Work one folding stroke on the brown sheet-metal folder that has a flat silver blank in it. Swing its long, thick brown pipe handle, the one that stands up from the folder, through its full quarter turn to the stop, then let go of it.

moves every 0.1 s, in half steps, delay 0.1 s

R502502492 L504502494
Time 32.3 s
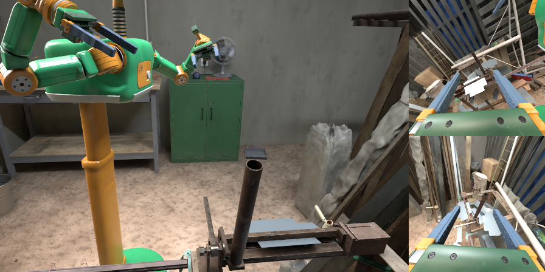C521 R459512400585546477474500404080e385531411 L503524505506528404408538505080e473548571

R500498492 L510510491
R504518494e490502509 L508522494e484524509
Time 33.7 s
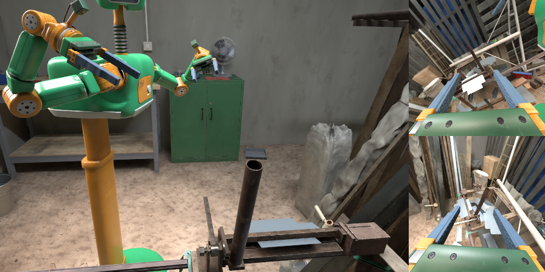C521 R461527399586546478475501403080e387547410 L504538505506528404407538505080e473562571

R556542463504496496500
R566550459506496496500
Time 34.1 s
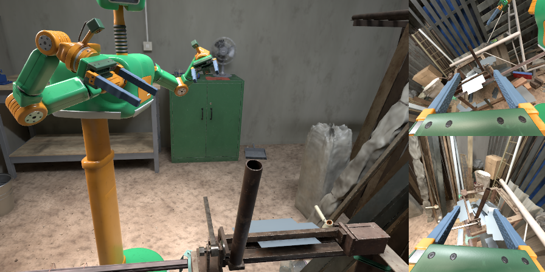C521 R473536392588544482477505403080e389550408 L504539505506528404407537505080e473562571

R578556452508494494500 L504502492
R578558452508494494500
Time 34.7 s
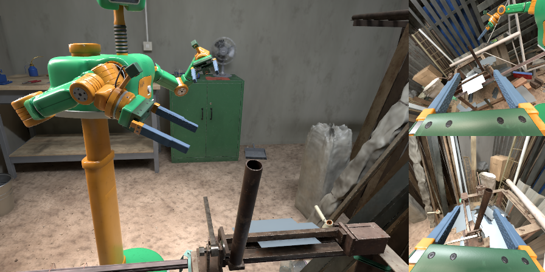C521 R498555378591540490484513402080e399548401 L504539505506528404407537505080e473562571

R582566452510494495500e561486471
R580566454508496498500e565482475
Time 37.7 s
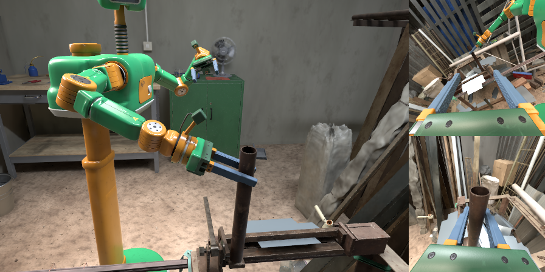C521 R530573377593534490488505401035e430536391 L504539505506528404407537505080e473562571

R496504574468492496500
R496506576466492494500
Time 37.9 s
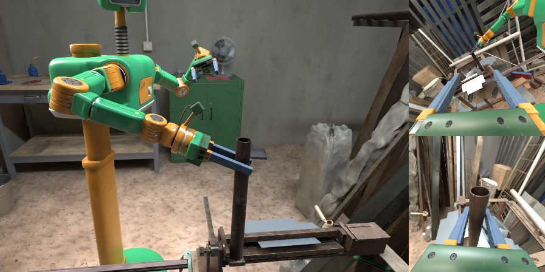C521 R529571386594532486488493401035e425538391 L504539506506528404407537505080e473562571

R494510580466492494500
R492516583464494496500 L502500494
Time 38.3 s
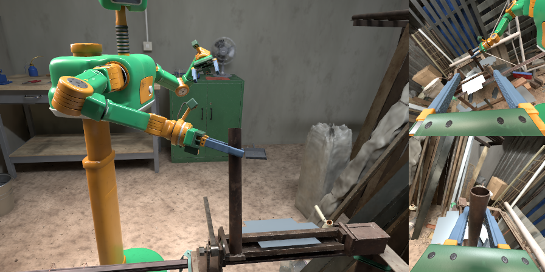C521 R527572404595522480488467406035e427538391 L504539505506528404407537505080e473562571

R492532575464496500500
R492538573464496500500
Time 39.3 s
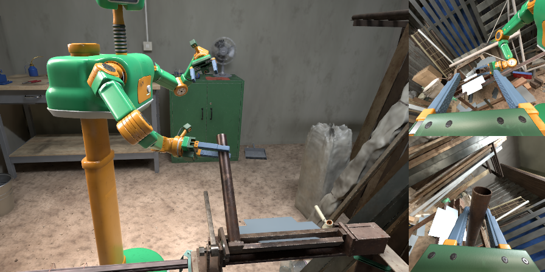C521 R523589439596497473482419444036e457561409 L503538504506528404408538505080e473562571

R495584550470498506500e498572582
R494584540470498504500e500560586
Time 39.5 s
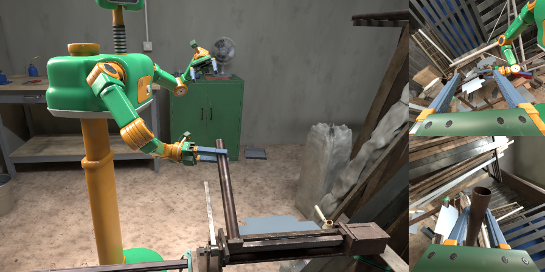C521 R522597447596492473481412457036e457572418 L503539506506528404407538505080e473562571

R496580532472500503500e499548588
R497578524474500505500
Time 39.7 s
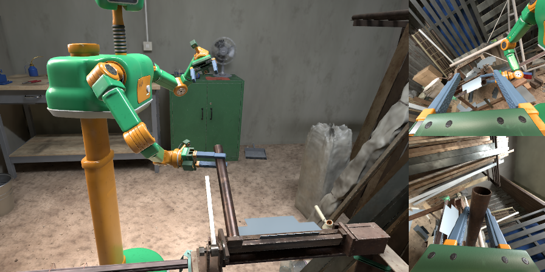C521 R522602450596489474480409464036e457575422 L503539506506528404407538505080e473562571

R497570516478500507500
R499566512480500507500
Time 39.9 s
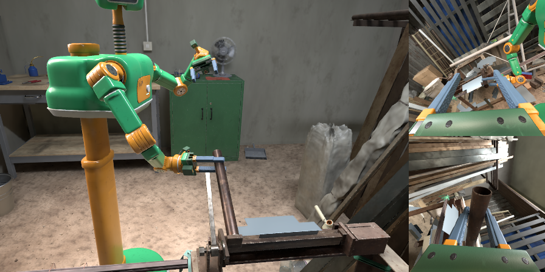C521 R522607453596485475478406472036e456578429 L503538506506528404408538505080e473562571

R500554506486502507500
R500546498490502509500
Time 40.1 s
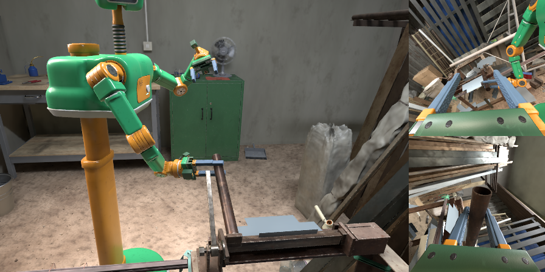C521 R521611455596483476477405479036e454582437 L503539506506528404408538505080e474562571

R500536494494502508500
hold
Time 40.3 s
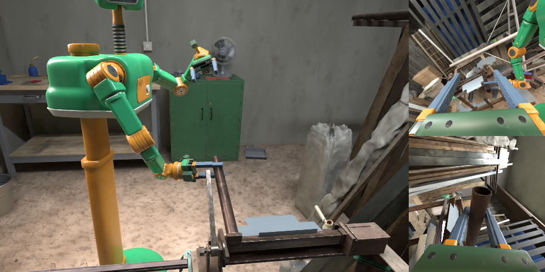C521 R521613456596482477478404481036e454583438 L503539506506528404408538505080e474562570

hold
hold
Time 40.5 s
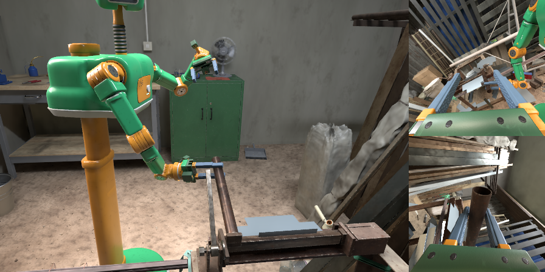C521 R521613456596482477478404481035e453583439 L503539506506528404407538505080e474562570

R501526490498502508500
R501528490
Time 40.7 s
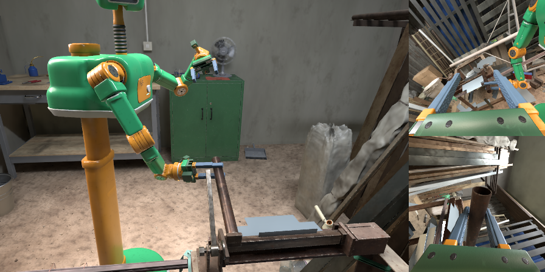C521 R521613456596482477478404481035e453583439 L503538506506528404408538505080e474562570

R501528490496502506500
R501526490
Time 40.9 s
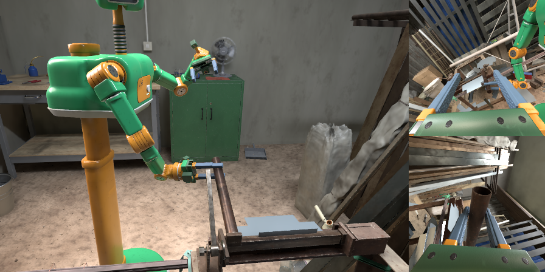C521 R521614456596482477478404482035e453583439 L503538506506528404408538505080e474562571

hold
R501522488
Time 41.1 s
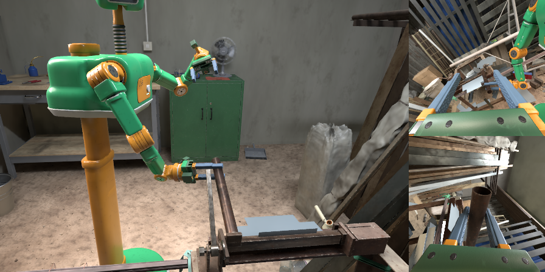C521 R521614457596482477478404483035e453583440 L503538506506528404408538505080e474562571

hold
hold
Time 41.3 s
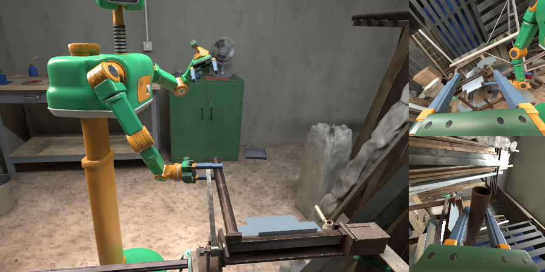C521 R521614457596482477478404483035e453584440 L503538506506528404408538505080e474562571

R501524488
R501526490498502506500
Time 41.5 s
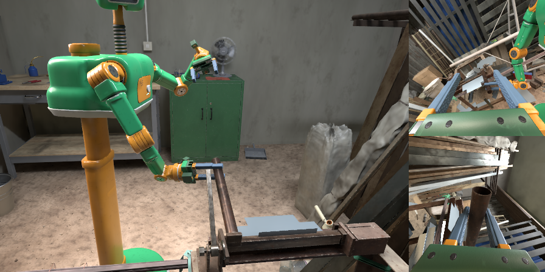C521 R521614457596482477478404483035e453584440 L503538506506528404408538505080e474562571

hold
R501524488498502506500
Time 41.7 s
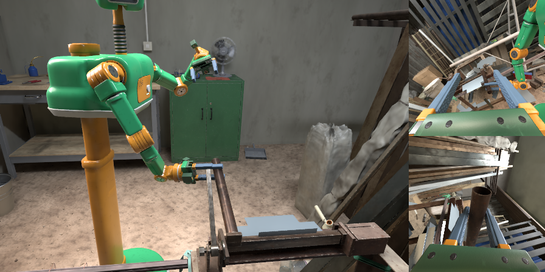C521 R521615457596482477478404483035e452584441 L503538506506528404408538505080e474562571

R501524488
hold
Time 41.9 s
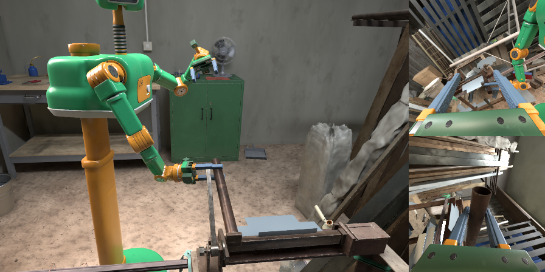C521 R521615457596482477478404484035e452584442 L503538506506528404408538505080e474562571

L511502487
hold
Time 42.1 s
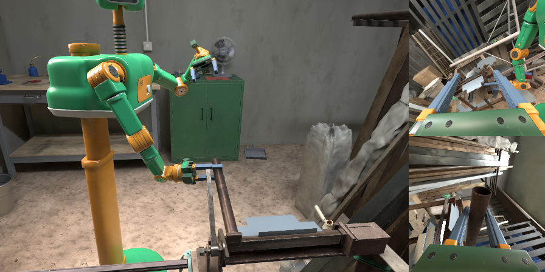C521 R521615457596482477478404484035e452584442 L503538506506528404408538505080e474562571

R501522488
R501524488498502506500
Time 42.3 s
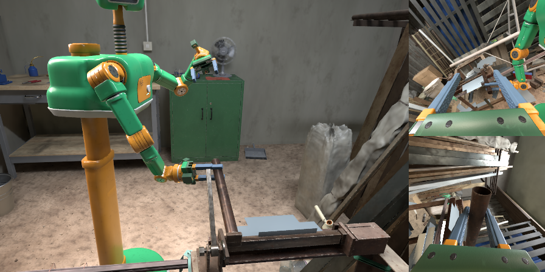C521 R521615457596482478478404484035e452584442 L503538506506528404408538505080e474561570

R501526488
R501526488498502506500
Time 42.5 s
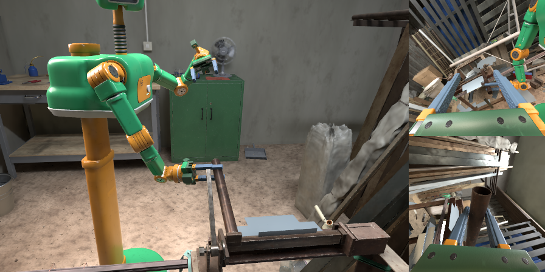C521 R521615457596482478478404485035e452584442 L503538506506528404408538505080e474561570

R501526488498502506500
hold
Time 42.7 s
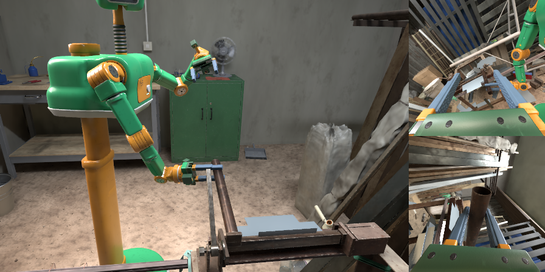C521 R521616457596481478478404485035e452584443 L503538506506528404408538505080e474562570

hold
hold
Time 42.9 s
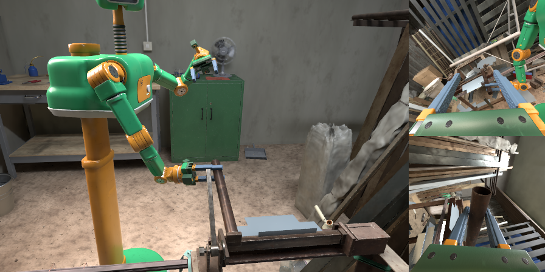C521 R521616457596481478478404486035e451585444 L503538506506528404408538505080e474561570

R501526488498502506500
R501528490496502506500
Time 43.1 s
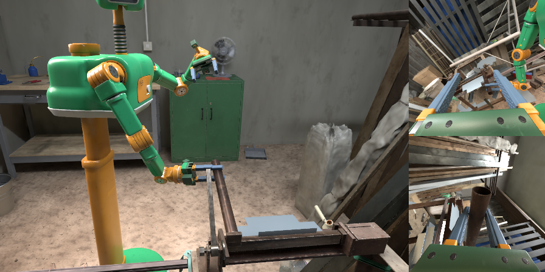C521 R521616457596481478478404486035e451585444 L503538506506528404408538505080e474561570

R501530490496502506500
R501534490494502506500
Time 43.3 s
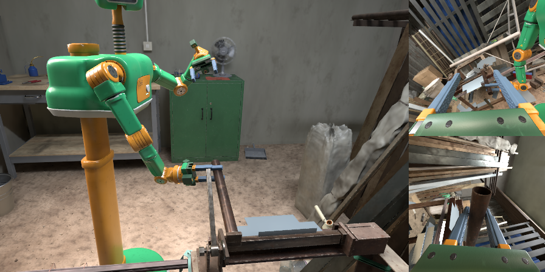C521 R521616457596481478477404486036e451585446 L502538506506528404408538505080e474561570

hold
hold
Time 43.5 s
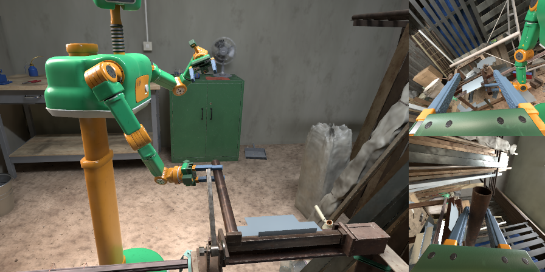C521 R521616457595480478477404488036e450585448 L502538506506528404408538505080e474561570

hold
hold
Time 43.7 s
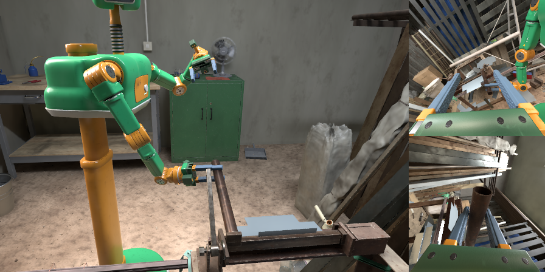C521 R521616457595480478477404488036e450585449 L502538506506528404408538505080e474561570

R501532490500502508540
R501530490500502508540
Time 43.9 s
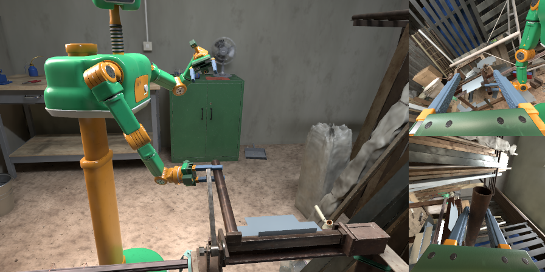C521 R521616457595480478477404488036e450585449 L502538506506528404408538505080e474561570

R501522488500502506539
R496502498
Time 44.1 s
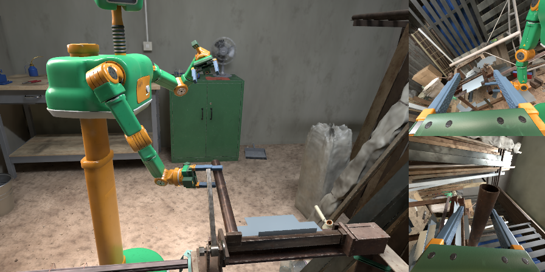C521 R522620456596484477480403487074e450586449 L505539505506528404407537505080e474562570

R474496505
R454496508
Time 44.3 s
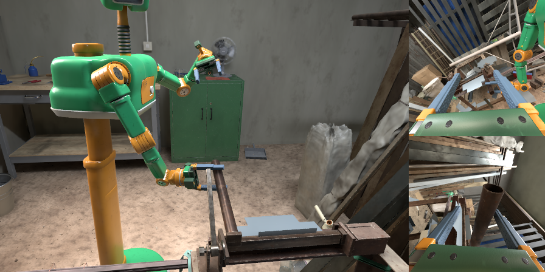C521 R521620456596484476481403487080e450586446 L506539505506528404407537505080e473562571

R436498509
R427498512
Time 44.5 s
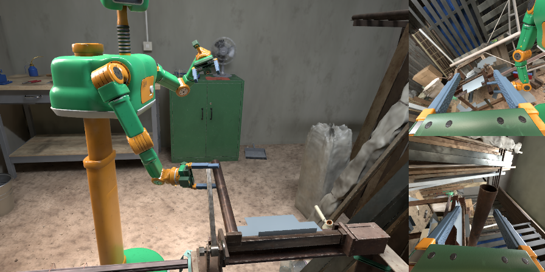C521 R517620458596484476481403487080e449586445 L504538506506527404407537505080e473562571

R433492513e476510501
R447484513e474508495
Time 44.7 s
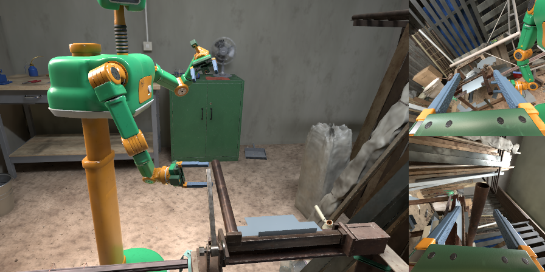C521 R508619459596484477480403487080e447587443 L503538505506528404408538505080e473562571

R466482508e482504501
R480484503500498498500e490502507
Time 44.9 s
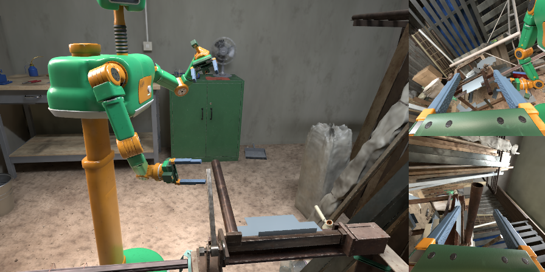C521 R502617461596484476481403487080e444588439 L504538505506528404407537505080e473562571

R492490500
hold
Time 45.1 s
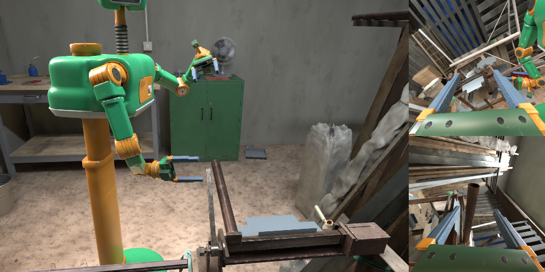C521 R501615461596484477481403487080e442587437 L504538505506528404407537505080e473562571

hold
hold
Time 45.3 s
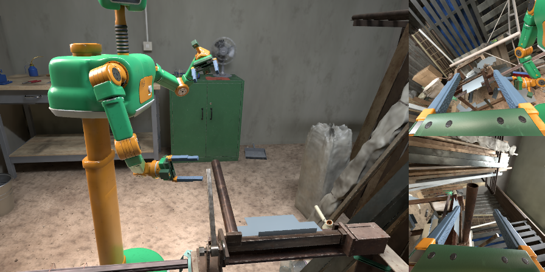C521 R500615461596483477480403487080e442587437 L504538505506528404407537505080e473562571

hold
hold
